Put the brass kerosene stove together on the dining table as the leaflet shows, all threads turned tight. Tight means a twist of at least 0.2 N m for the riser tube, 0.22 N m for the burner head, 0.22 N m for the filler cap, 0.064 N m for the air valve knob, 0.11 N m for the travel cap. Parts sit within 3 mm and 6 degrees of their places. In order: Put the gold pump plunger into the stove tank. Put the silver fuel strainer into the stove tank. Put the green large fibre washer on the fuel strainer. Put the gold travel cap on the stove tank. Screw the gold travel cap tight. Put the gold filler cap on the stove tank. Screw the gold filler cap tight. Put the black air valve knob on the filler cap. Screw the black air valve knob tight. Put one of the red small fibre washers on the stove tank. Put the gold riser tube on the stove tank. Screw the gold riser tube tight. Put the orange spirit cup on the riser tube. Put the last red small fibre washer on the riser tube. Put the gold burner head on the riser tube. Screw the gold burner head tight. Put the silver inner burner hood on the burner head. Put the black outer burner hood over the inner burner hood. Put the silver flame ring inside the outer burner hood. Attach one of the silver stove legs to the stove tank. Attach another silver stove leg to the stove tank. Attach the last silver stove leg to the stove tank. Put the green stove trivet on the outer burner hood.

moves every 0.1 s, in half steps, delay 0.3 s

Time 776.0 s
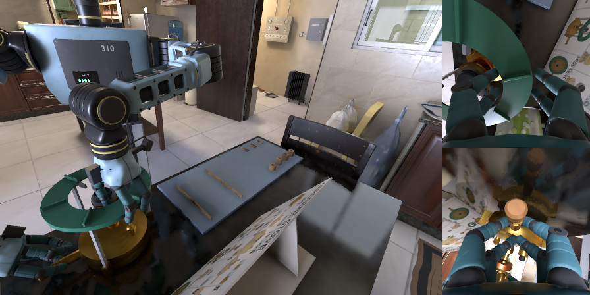C531 R411620322569563536434534567015t518484630i519514630m481505630r481495630e324559355 L451583330499600499586500449054t519535631i519465631m481465631r481535631e489519397

Rt500501500i500499500m500499500r500501500
Rt500498500i500502500m500502500r500498500
Rt500496500i500504500m500504500r500496500
Rt500491500i500509500m500513500r500487500
Rt500487500i500513500m500518500r500481500
Rt500493500i500508500m500516500
Rt500499500i500504500
Rm500505500r500495500
hold
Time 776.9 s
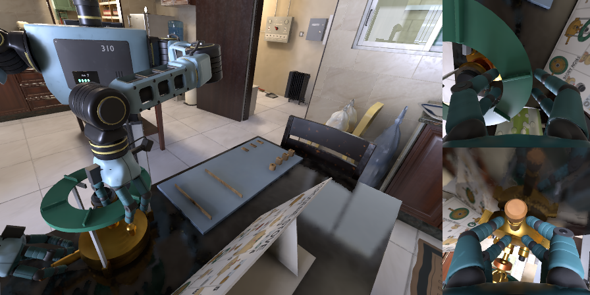C531 R411620322569563536434534567037t518472631i519525631m481520631r481480631e324559355 L451583330499600499586500449053t519535631i519465631m481465631r481535631e489520397

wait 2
R498492500 L500490502
R494486499 L500478502
R483474494 L501454504
R474462489 L505434507
R466448485 L517418522
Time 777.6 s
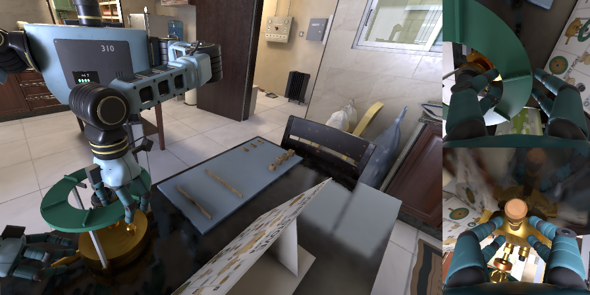C531 R411620322569563536434534567038t518473631i519527631m481527631r481473631e324559355 L451583330499600499586500449053t519535631i519465631m481465631r481535631e489519397

R459438481 L530414540
R461438483 L542426555
R468446486 L545444560
R474460489 L539466551
R483472494 L527480537
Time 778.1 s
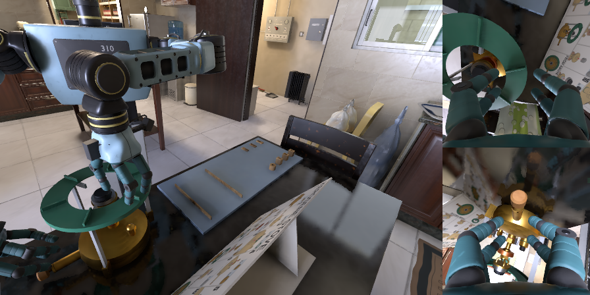C531 R405612319569563535435534568038t518473631i519527631m481527631r481473631e319555355 L453570332500600499586500449053t519535631i519465631m481465631r481535631e492513400

R492484497 L515490522
R496492499
L503498506
hold
hold
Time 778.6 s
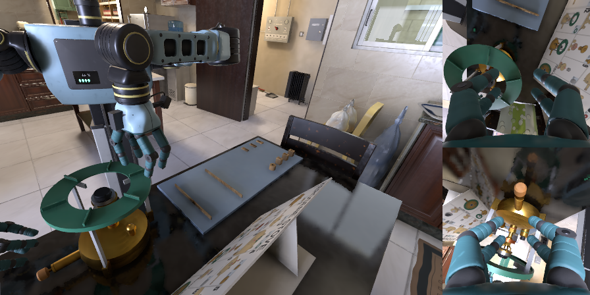C531 R400604317569563536434534567038t518473631i519527631m481527631r481473631e315551355 L460562341499600499586500449053t519535631i519465631m481465631r481535631e501510407

hold
hold
hold
hold
hold
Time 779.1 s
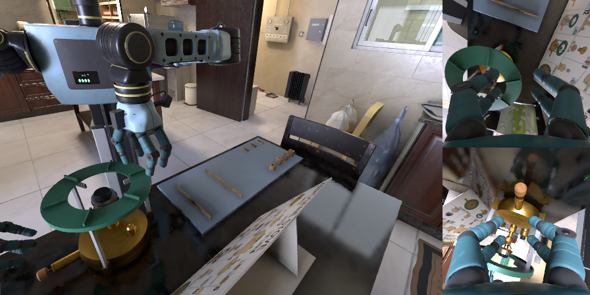C531 R400603316569563536434534567038t518473631i519527631m481527631r481473631e315551355 L461562341499600499586500449053t519535631i519465631m481465631r481535631e501510408

hold
hold
hold
hold
hold
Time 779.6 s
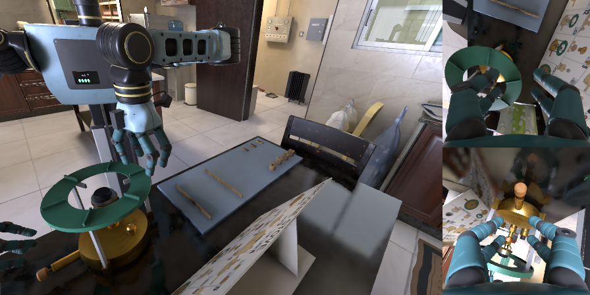C531 R400604316569563536434534567038t518473631i519527631m481527631r481473631e315551355 L461562341499600499586500449053t519535631i519465631m481465631r481535631e501510408

done
